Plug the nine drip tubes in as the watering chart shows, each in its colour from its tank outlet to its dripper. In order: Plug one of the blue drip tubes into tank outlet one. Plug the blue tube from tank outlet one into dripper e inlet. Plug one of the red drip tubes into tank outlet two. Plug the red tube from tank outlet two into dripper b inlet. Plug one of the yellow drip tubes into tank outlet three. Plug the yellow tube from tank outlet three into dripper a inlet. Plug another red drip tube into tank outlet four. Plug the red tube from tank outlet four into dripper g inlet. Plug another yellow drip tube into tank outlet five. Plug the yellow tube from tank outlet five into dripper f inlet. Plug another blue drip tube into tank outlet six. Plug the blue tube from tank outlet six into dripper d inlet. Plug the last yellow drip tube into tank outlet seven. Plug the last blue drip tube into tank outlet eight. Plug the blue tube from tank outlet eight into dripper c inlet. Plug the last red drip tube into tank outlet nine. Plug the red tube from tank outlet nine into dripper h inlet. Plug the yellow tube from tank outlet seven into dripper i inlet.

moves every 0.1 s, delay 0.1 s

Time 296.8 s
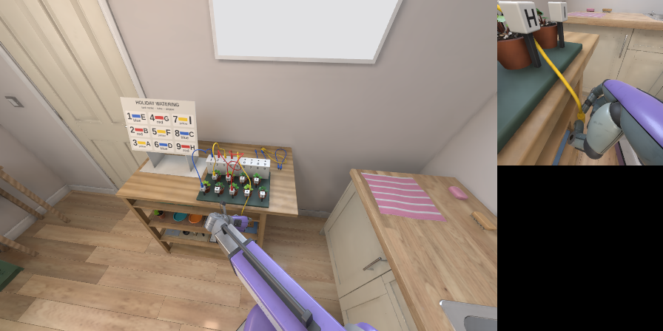C542 R491712374502582558599507487000t517534604i519560604m506536587r491531579l482532570e477662327 E518543

Rt500501499i500498499r500500499
Rt501506496i501492496m500499497r500499496l501500498
Rt502512492i503488492m501498496l501499496
Rt502512492i503488492m501498496r500499496
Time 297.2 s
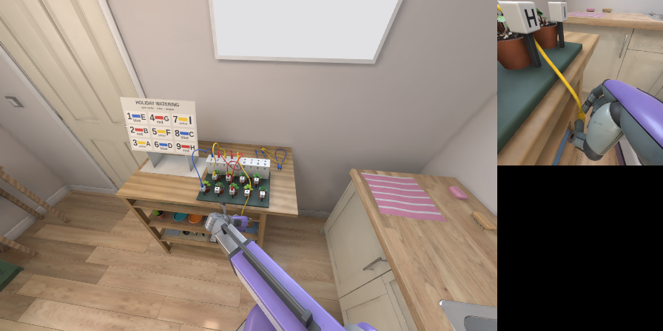C542 R491712374502582558599507487000t517535603i519559604m506535585r491531577l482532569e477662327 E518543

R501498499t502514493i503487492m500498496r500499496l501499496
R500492493m500498496r500499496l501500496
R501486487m500499496r500499496l501500496
R509483487497502500500m500499496r500499496l501500496
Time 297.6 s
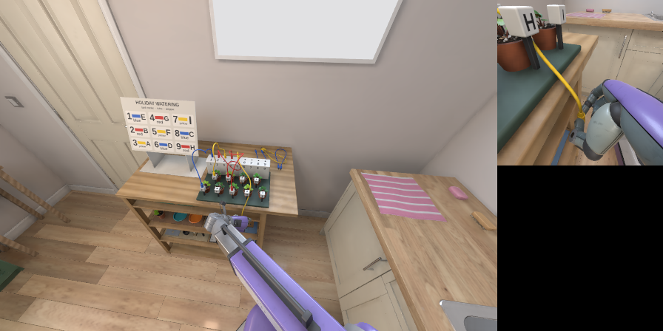C542 R491709371502582558599507487000t518536604i519558603m507533579r492529572l483531562e477660325 E518543

R521482491493503500500m500499496r500499496l501500496
R532479494489505500500m500499496r500499496
R539477494487506500500m500499496r500499496l500500497
R541476493487506500500
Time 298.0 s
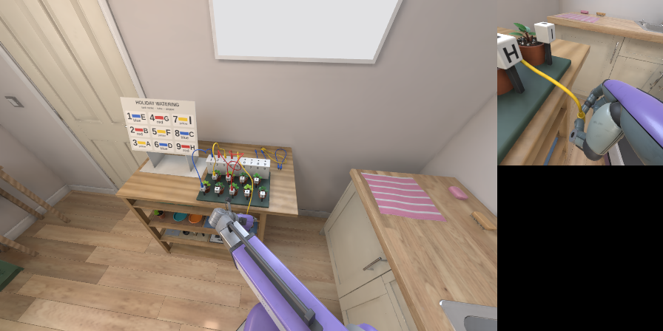C542 R502702368505589546598505480000t518536604i519558604m507532574r492528568l484531558e485651327 E518543

R541475493487506500500m500500497r500500497
R538470493487506500500
R533465495489505500500
R520457498494502500500t501513492m500501498r500501498
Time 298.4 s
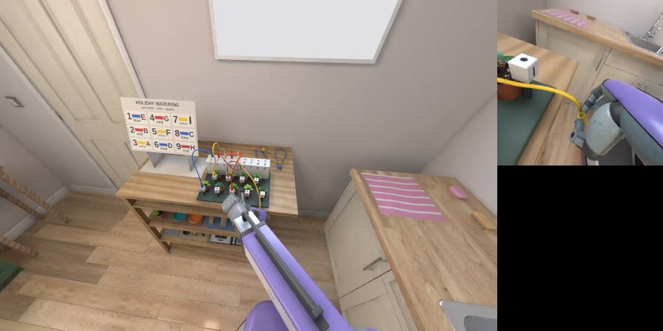C542 R516690365507595530596501473000t518536604i519558604m507532572r492528566l483531557e497639332 E518543

R508451500
R500448501501498500500
R498447502501497500500
R497446502502497500500
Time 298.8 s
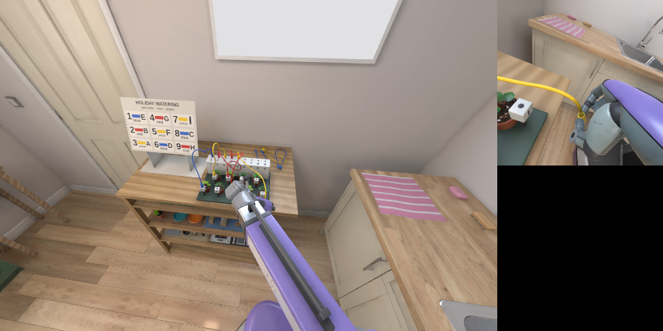C542 R518673365506596528597501474000t517537604i519558604m507533570r492529565l483531556e499627332 E518543

R497448502502498499500
R498455502502498499500
R498466501
R499481501501499500500
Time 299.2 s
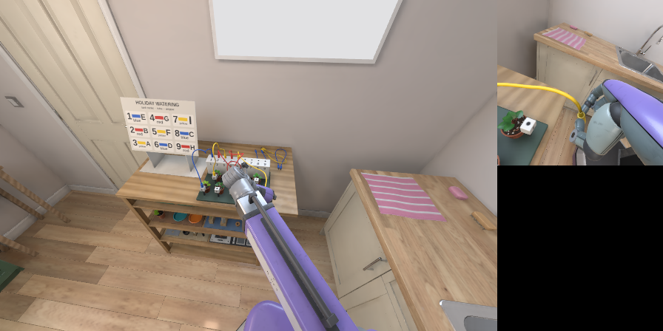C542 R517654366506595530597501477000t517537604i519558604m507533570r492529565l483531556e498611331 E518543

hold
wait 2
R501499499
hold
hold
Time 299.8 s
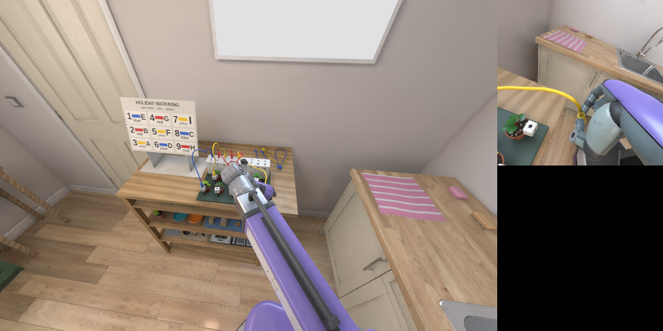C542 R517651366506595531597501478000t517537604i519558604m507533570r492529565l483531556e498607331 E518543

R501499499
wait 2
R491501502502496501500
R480502507505491502500
R469503511507487504500
R464504513508484505500
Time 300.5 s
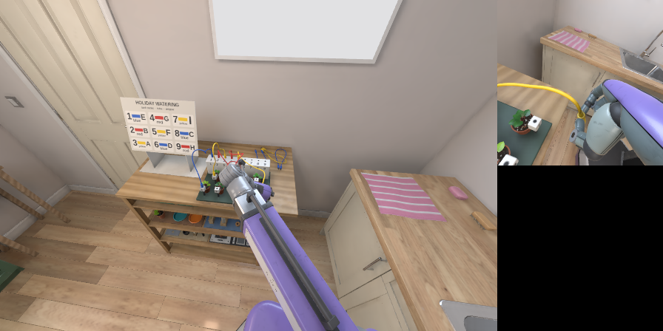C542 R511652368502594535599504485000t517537604i519558604m507533570r492529565l483531556e494608329 E518543

R461505514509483505500
R460505515509482505500
R460504515509483505500
R460504515509482506500
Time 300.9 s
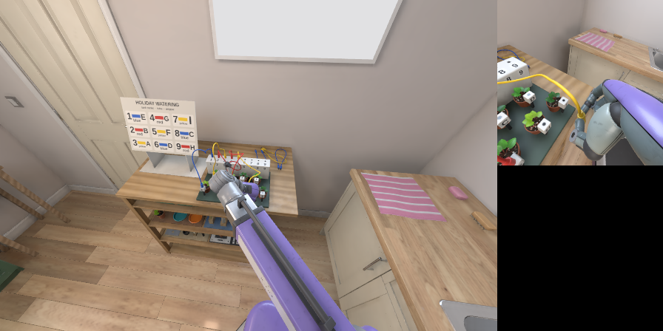C542 R497654373489590542599509505000t517537604i519558604m507533570r492529565l483531556e489610326 E518543

R461504515509483506500
R460504515510482506500
R460504516510482505500
R461505516509483505500
